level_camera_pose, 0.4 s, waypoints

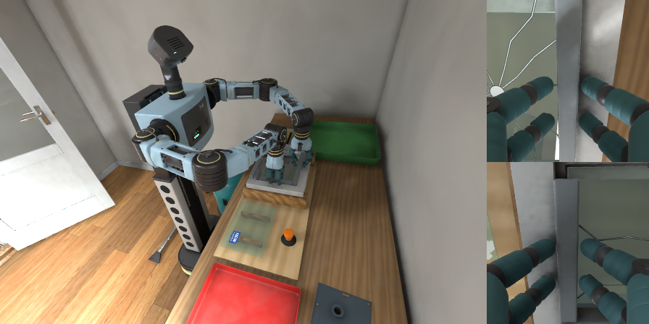R 66 647 700, -1 100 0, 34 0 94, 20, tips 19 -18 131, 19 18 131, -19 18 132, -19 -19 131. L 186 647 800, 0 100 0, 94 0 -34, 22, tips 19 19 131, 19 -20 131, -19 -20 131, -19 18 131. Base. Camera 756, -7 61 79, 99 11 0
R516662425499600500534500594020t500500500i500500500m500500500r500500500 L546662450500600500594500466022t500500500i500500500m500500500r500500500 B500500500

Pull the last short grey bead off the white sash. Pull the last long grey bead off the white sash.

R516662425499600500534500594000t500502499i500497499m500497499r500506500 L547662450500600500594500466000t500494500i500506500m500506500r500494500
